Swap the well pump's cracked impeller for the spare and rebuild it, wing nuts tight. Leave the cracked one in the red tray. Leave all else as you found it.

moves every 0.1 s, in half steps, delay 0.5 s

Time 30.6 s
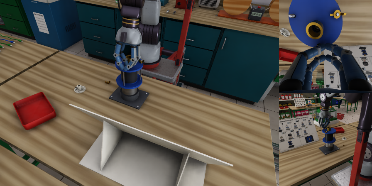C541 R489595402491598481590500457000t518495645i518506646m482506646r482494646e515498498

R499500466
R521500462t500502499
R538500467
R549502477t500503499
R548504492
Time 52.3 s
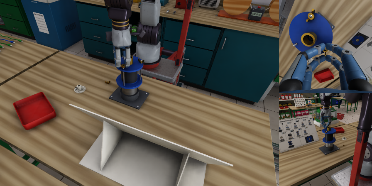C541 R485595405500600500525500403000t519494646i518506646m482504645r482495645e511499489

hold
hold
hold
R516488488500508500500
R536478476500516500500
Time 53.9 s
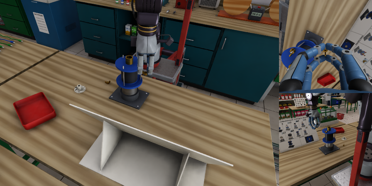C541 R509596389499600500503500400000t519494646i518506646m482504645r482495645e515501478

R504596498499518499500
R501574501499516499500
R500554500499514499500t500517491i500474485m500476486r500524486
R500538500t500506497i500491496m500491496r500509496
R500526500t500499500i500500501m500500501r500500501
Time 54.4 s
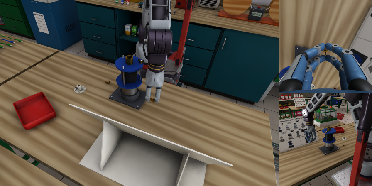C541 R517623384500600500488500401000t519494646i518506646m482504645r482495645e517507460

R500516500i500501500m500501500r500499500
R500508500
Rt500500499i500500499m500500499r500500499
Rt500498499i500502499m500502499r500498499
Rt500496499i500503499m500503499r500497499
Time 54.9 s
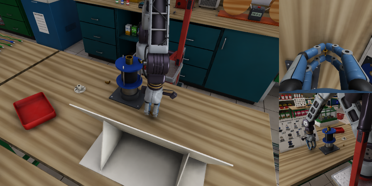C541 R518644384500600500473500404000t519493646i518507646m482505645r482494645e517513449

Rt500497500i500503500r500498500
R500496500t500499502i500499501m500501502r500499502
R500478500t500502502i500497501m500499502r500501502
R500454500500498500500t500504501i500495500m500498501r500503501
R499426499498494496500t500506500i500494500m500495500r500505500
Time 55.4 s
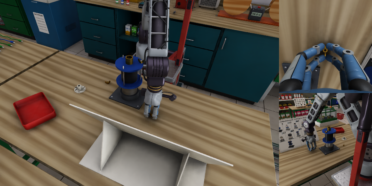C541 R518647384500600500474500404002t519491646i518509647m482507646r482492646e517514448

R496404502498488493500i500498500m500497500r500503500
R493384507498486493500t500505498i500494498m500494498r500506498
R492374512500486492500t500509496i500487494m500487494r500513494
R487370518500486492500
R481372523500486492500t500504499i500494498m500494498r500506498
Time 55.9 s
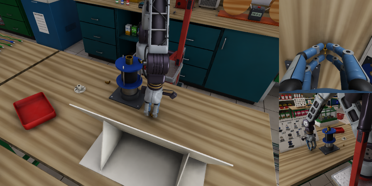C541 R518644384500600500474500404004t519489647i518509647m482509647r482490647e517512451

R475376534500486492500
R464382543501488493500t500503498m500495498r500505498
R452398561501486493500i500494497
R441422576501486493500t500504498
R440456578501486490500
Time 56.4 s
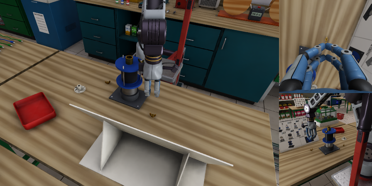C541 R516613386507600498485500401000t519494647i518505647m482506646r482494647e515504469

R446486567502486491500t500504498
R461510548501488493500
R476520532503490494500i500495498
R489516515503492497500
Rt500503498
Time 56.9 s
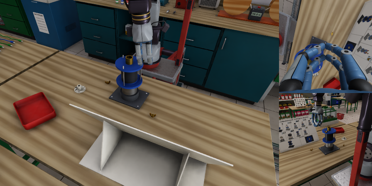C541 R506585400514599499498499400000t519493647i518506647m482506647r482494647e514498490

R500500500500500500500m500495497r500505497
hold
hold
R517512502i500496498m500496498r500504498
R536522506
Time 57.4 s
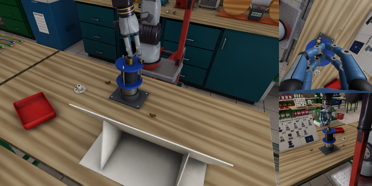C541 R498585411521598501507500400000t519493646i518506647m482506647r482494647e513498496

R548528506
R544528505
R528526504t500503499
R511522502
R501518501
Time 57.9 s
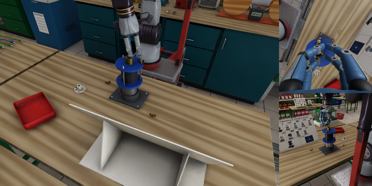C541 R499586411521598502507500400000t519493646i518506647m482506646r482494646e514498496

R501514499
R514508499
R528504502r500504498
R529500521
R519500542
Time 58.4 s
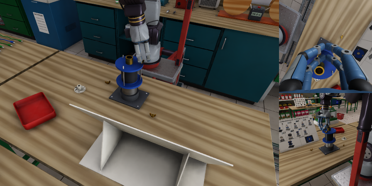C541 R507593413521598502508500400000t519493646i518506646m482506646r482493646e515498497

R504500558t500502498m500496498
R487502559r500499500
R471502541i500497498
R464500513
R467500480
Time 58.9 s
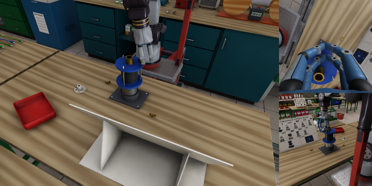C541 R511595413521598502508500400000t519493646i518506646m482507646r482494646e515498498

R474500457r500502500
R492502441
R510502442r500505498
R528502458
R535500483
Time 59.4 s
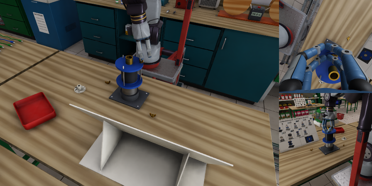C541 R508595424521598501508500400000t519492645i518505646m482508646r482495645e517497507

R533498514
R527500538
R511500556
R494502560
R474502546r500498501
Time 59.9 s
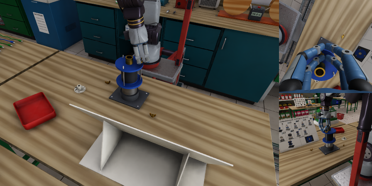C541 R507595413521598502508500400000t519493645i518506646m482505645r482491646e514498496

R464502521m500495498
R466500490
R472500466r500501500
R485502445
R505502439
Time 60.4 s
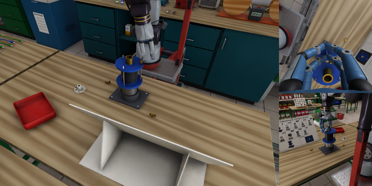C541 R512594421521598501508500400000t519493645i518506646m482509647r482496644e517497506

R525502452
R534500474
R534498507
R528500531
R514500553
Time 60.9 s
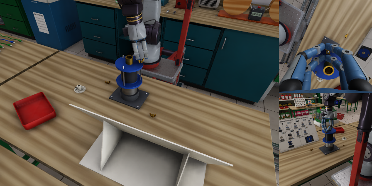C541 R505594418521598502508500400000t519493645i518506646m482504644r482491646e515497501

R497502560
R480502552r500498501
R467502532
R465500500
R468500473
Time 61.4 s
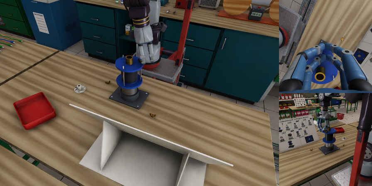C541 R512594415521598502508500400000t519493645i518506646m482508646r482496644e515498500

R482502448
R499502439
R519502447
R533500467
R537498498
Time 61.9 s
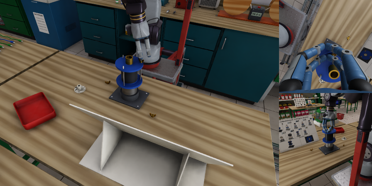C541 R507594424521598501508500400000t519493645i518506646m482507646r482495645e517497507

R532500524
R518500549
R503502559
R484502556r500498501
R470502538
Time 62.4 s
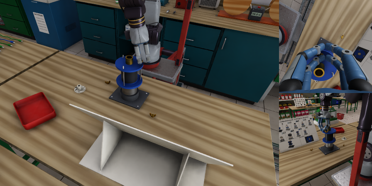C541 R508594412521598502507500400000t519493645i518506646m482505645r482492646e514498497

R463500507
R465500482
R478502456t500503499
R495502441i500496499r500503499
R515502443m500501500
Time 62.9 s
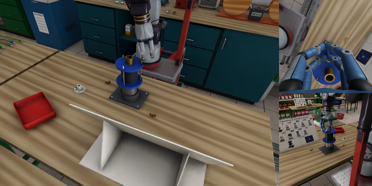C541 R512594421521598501508500400000t519493645i518506646m482509647r482496644e517497507

R528502461
R534500490
R533500517
R523500543
R507500558
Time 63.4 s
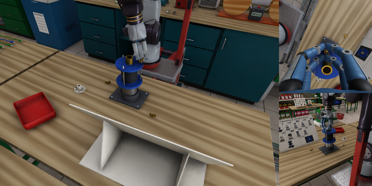C541 R505594417521598502507500400000t519493645i518506646m482503644r482491646e515498500

R487500556m500497499
R473500541t500498501i500502501m500504502r500497501
R468500511t500500501m500502502r500499501
R470496489t500494500i500508500m500508501r500493500
R481486485t500493500i500509500m500508500r500492500
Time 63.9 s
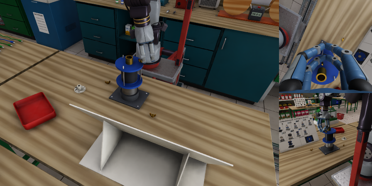C541 R512594415521598502508500400000t519493646i518505646m482507645r482493646e516497501

R493476496500500503500i500507500
R498478493499500513500t500498500m500503500
R495488485498500523500i500501500r500499500
R492496476498500528500m500499500r500501500
R492498476497498527500i500499500
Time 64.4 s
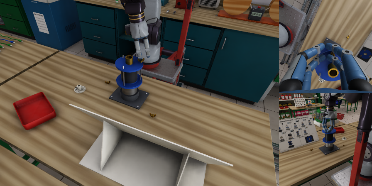C541 R507594423521598501508500400002t519491646i518508647m482509647r482491646e517497506

R495500485498500517500t500501500
R498498496499500507500m500499500
R499500499r500501500
Rm500499500
R500502500500494500500m500499500
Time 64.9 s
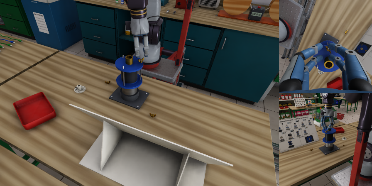C541 R505590420511599501508500400014t519485646i518515647m482516646r482484646e517497507

R500506500500464500500
R501512499500434500500
R501516499500422500500
R501518499500430500500
R499518499500458500500
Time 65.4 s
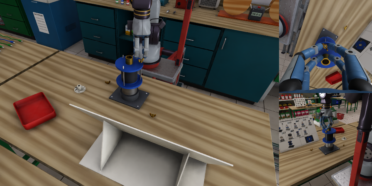C541 R503590418500600500508500400012t519486646i518514647m482514646r482486646e517497506

R500518497500484500500t500501500i500498500m500499500r500501500
R499514499t500504500i500495500m500495500r500504500
R499510499i500495500r500503501
Rt500504500i500494500m500495500r500502501
Rt500504500i500494500m500495500r500502501
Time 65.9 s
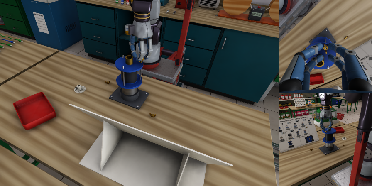C541 R503593417500600500555500416012t519486646i518514647m482514646r482486646e516497505

Rt500504500m500495500r500503500
Rt500499500i500499499r500504500
Rt500501499i500496498m500499499r500501499
Rt500510495i500483492m500486493r500513494
Rt500520490i500472484m500474484r500525486
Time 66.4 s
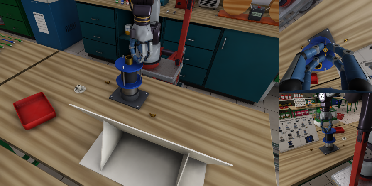C541 R504595417500600500560500420004t519490646i518510647m482510646r482491646e516497504

Rt500525486i500466477m500468478r500532480
Rr500531480
R499502499
R497500497
R497496497
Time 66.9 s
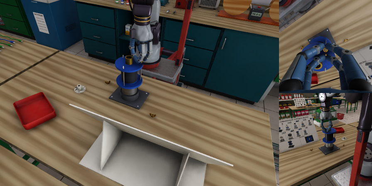C541 R504595417500600500560500420000t519491646i518506647m482505646r482493646e516497504

R499492499
R499486499
R499478499
R500472500t499517491i500473485m500476486r500523487
R500470500t499511495i500482491m500485492r500515493
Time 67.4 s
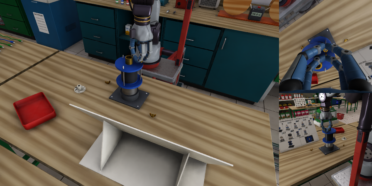C541 R504595417500600500560500420000t519493646i518506646m482504645r482494645e516497504

R500480500t500510495i500483492m500486493r500514493
hold
hold
hold
R500478489500512500500
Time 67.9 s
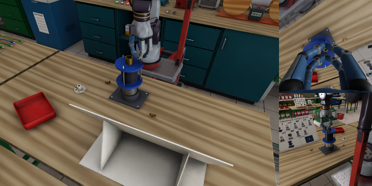C541 R503591417500600500560500420000t519493646i518506646m482504645r482494645e516497505

R497460470500526500500
R493464437500532500500
R489486408500532500500
R488526394500534500500t499512494i500481491m500484492r500516492
R490560399500534500500t499515492i500478488m500481489r500519489
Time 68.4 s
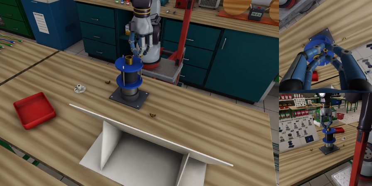C541 R503588417500600500560500420000t519492646i518506647m482504646r482494646e517497506

R492592414500534500500t500517491i500475486m500477487r500522488
R493608431499534501500t500519489i500472483m500474484r500525485
R494620448497534500500t500521488i500469480m500472482r500528483
R496626461497532500500t500523486i500466477m500469479r500531480
R497628473499532499500
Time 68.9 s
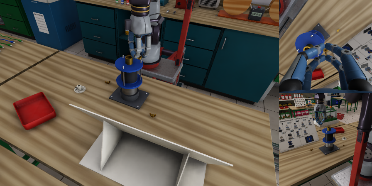C541 R501584400500600500538500407000t519492646i518506647m482504646r482494646e514498490

R499628483500534500500
R498618490499534501500
R500606494497532500500
R500582497497528500500
R500558500500524500500t500517491i500473484m500476485r500524486
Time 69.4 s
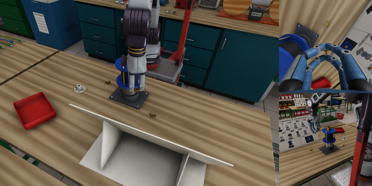C541 R500608383500600500511500401000t519493646i518506647m482504646r482494645e511505465

R500538500500516500500t500506497i500490496m500491496r500509496
R500528500t500499500i500500501m500500501r500500501
R500518500i500501500m500501500r500499500
R500508500
Rt500500499i500501499m500500499r500500499
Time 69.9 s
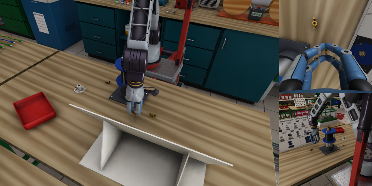C541 R499640380500600500480500402000t519493645i518506647m482504645r482494645e509514449

Rt500498499i500502499m500502499r500498499
Rt500496499i500504499m500503499r500497499
Rt500496500r500498500
Rt500498501i500504500m500504501r500498501
R500498500t500498501i500504500m500506501r500496501
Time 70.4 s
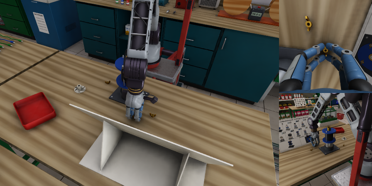C541 R499646380500600500473500404001t519491646i518508648m482506646r482492646e508516445

R500482500500498500500t500495501i500507500m500509501r500492501
R500458500t500491500i500509500m500511500r500489500
R501428496500494500500t500489500i500511500m500512500r500488500
R501406493500490500500t500489500i500511500m500512500r500488500
R501384493500488500500t500489500i500512500m500512500r500488500
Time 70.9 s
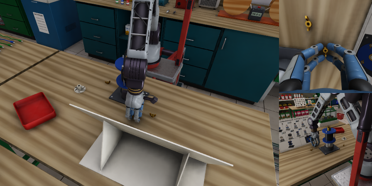C541 R499646379500600500473500404009t519487645i518512646m482509645r482489646e508516445

R501372496500488500500t500489500i500512500m500512500r500488500
R500366500500488500500t500489500i500512500m500512500r500488500
R499368507500488500500t500489500i500512500m500512500r500488500
R497370519500488500500t500489500i500512500m500512500r500488500
R494372530501488501500t500489500i500512500m500511500r500489500
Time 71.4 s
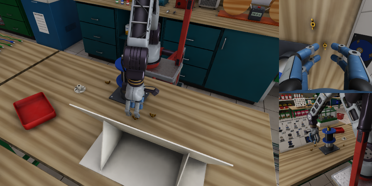C541 R499633379500600500477500403034t519474646i518524646m482525646r482476646e509512452

R488384551503488500500t500489500i500511500m500511500r500489500
R483402574501488499500t500489500i500511500m500511500r500489500
R479442600500488500500t500489500i500511500m500512500r500488500
R476482614501488501500t500489500i500512500m500512500r500488500
R475518610503488500500t500489500i500512500m500511500r500488500
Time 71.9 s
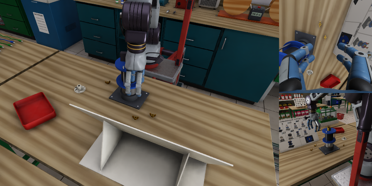C541 R499603379500600499487499401066t519459646i518540647m482541646r482459646e511504468

R480538596503488500500t499492501i500511500m500511500r500489500
R487546567501488501500t499494501i500510500m500510500r500490500
R492542541500490500500t500494500
R497528519500494500500
hold
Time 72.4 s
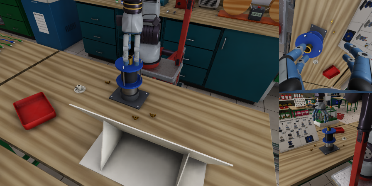C541 R495580401500600499499499400105t519439646i518560647m482560647r482440647e514498492

R500502500
hold
R500502500
R500514500
R499530499
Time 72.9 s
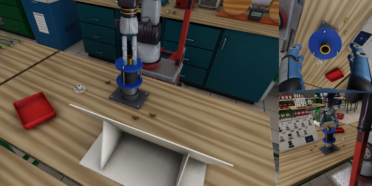C541 R492589417500600499508499400126t519427647i518574647m482574647r482426647e516497504

R499540499
R500540500t500502500i500498500m500499500r500501500
R499534501t500505500i500495500m500495500r500505500
R499528501t500508500i500492500m500492500r500508500
R500518500t500510500i500491500m500490500r500510500
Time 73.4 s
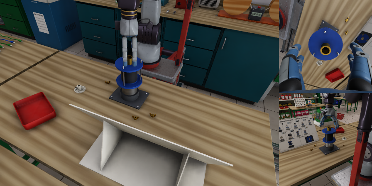C541 R492591417500600500508500400126t519426647i518574647m482574647r482426647e516497503

R500510500t500510500i500490500m500490500r500510500
Rt500506502i500494502m500494502r500505502
Rt500516504i500472504m500471504r500528504
Rt500531503i500450500m500449500r500549500
Rt500537501i500442496m500441496r500558496
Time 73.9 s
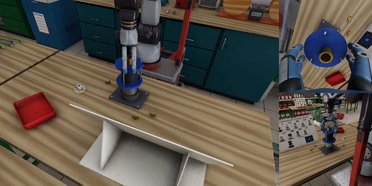C541 R491600417500600500508500400118t519433647i518567647m482567647r482433647e515498500

R500502500t499537501
R500496500
R500486500m500443495r500557495
R500472500
R503462500
R520450496
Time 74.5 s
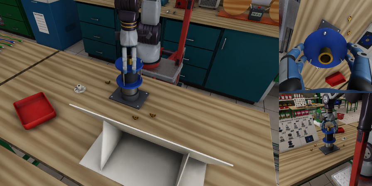C541 R491600417500600500508500400112t520436648i518564648m482563647r482436648e515498499

R539440493
R570438489
R595446482
R612468478
R617496480
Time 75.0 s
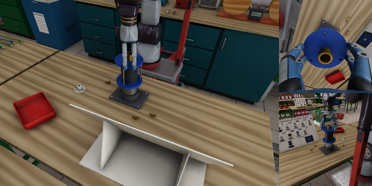C541 R492595417500600500508500400112t519436648i518563648m482563648r482436648e515497501

R607538481
R591572483
R572598487
R555610491
R538620494
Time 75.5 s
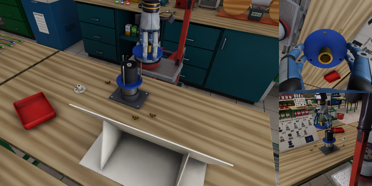C541 R513583413499600500508500400112t519436648i518563648m482563648r482436648e516497505

R527624495
R518624498
R513624498
R508612500
R503598500
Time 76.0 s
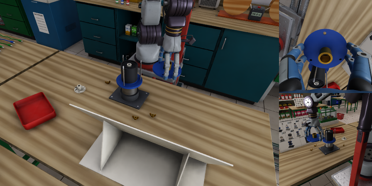C541 R533604409499600500508500400112t519436648i518563648m482563648r482436648e518498493

R501574501
R500556500t499529502i501454499m501454499r501547499
R500538500t500511502i500482503m500482503r500518503
R499528501t500499500i500501500m500500501r500499500
R500516503m500501500
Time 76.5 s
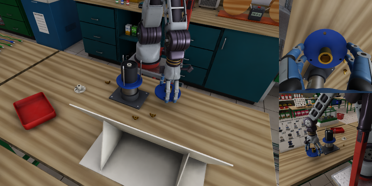C541 R537635408500600500508500400112t519436648i518563648m482563648r482436648e523503473

R500508500
Rt500500501i500500501m500500501r500500501
R500502500t500498501i500502501m500501501r500498501
Rt500493499i500506500m500506500r500494500
Rt499492498i500506499m500508499r500493499
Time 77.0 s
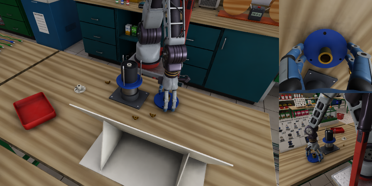C541 R537647408500600500508500400114t519435648i518565648m482565648r482435648e526507462

Rt499492498i500505499r500493499
R500492500t499497499m500502499r500497499
R500472500t500501500r500501500
R500444500t500506501i500497500m500497500r500505500
R500418500500506500500t500508500i500493500m500494500r500507500
R494396500500512500500t500510500i500491500m500491500r500509500
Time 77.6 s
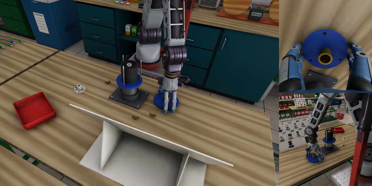C541 R537647408500600500508500400126t519426647i518572647m482573647r482427647e526507461

R487382502500520500500t500510500i500490500m500490500r500510500
R475376504501524499500t500509500i500490500m500490500r500510500
R462378506503524500500t500507500i500490500m500490500r500510500
R445384509501524501500t500505500i500490500m500490500r500511500
R428394513501524501500t500505500i500490500m500489500r500511500
